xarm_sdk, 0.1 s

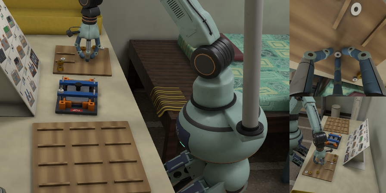R 340 -394 23, 0 0 -100, -11 -99 0, 25, tips 0 -21 146, 18 10 146, -18 10 146. Base. Camera 607 1414 837, -25 -85 -47, -97 23 11
arm.set_servo_cartesian([339.5, -393.7, 22.5, 179.9, -0.1, -6.1])
arm.set_gripper_position(151)
arm.move_thumb(0.0, -20.7, 146.4)
arm.move_index(17.8, 10.0, 146.4)
arm.move_middle(-18.0, 10.4, 146.4)
base.move(0.0, 0.0, 0.0)

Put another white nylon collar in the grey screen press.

arm.set_servo_cartesian([339.4, -393.8, 21.2, 179.9, -0.1, -6.1])
arm.set_gripper_position(97)
arm.move_thumb(0.0, -16.5, 146.5)
arm.move_index(13.8, 8.1, 146.4)
arm.move_middle(-14.0, 8.5, 146.4)
